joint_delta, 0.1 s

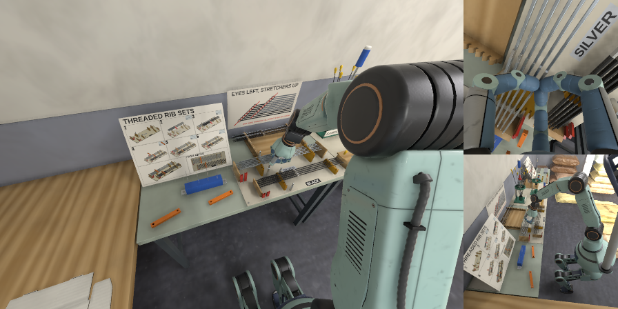R joints 23 15 104 21 41 143, 488 -156 52, 22 8 -97, -98 2 -22, 1, tips 0 -11 132, 6 4 132, -7 4 133. Torso joints 66. Base. Head -18 45. Camera 86 185 586, 67 -22 -71, -31 -95 0

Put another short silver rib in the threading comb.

R500501500501500499499t500502500i496498497m504497497 B500500500 E500500
